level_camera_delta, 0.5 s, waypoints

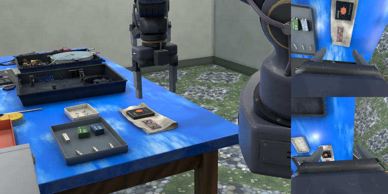R 10 212 1209, 0 100 0, 91 0 42, 110. L 15 276 924, 0 100 0, 90 0 43, 89. Camera 389, -1 30 95, 100 5 0

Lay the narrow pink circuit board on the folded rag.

R500500500 L519468459500500500521
